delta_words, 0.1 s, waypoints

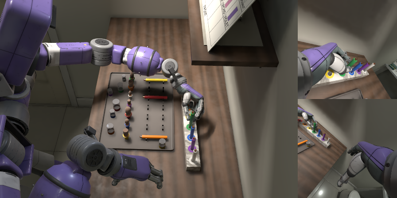R -43 793 376, 0 100 0, 99 0 13, 96, tips 15 -12 123, 21 106 124, 4 106 125, -13 107 122. L 158 963 713, -11 44 -89, -99 -8 8, 7, tips 15 -33 125, 25 -54 126, 7 -56 125, -10 -43 56. Base. Camera 1055, -1 77 64, 100 1 0

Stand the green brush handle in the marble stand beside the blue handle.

R right 0 L down 15 tipright 1 close 7t504478492i496513494m499510495r500500500 B500500500
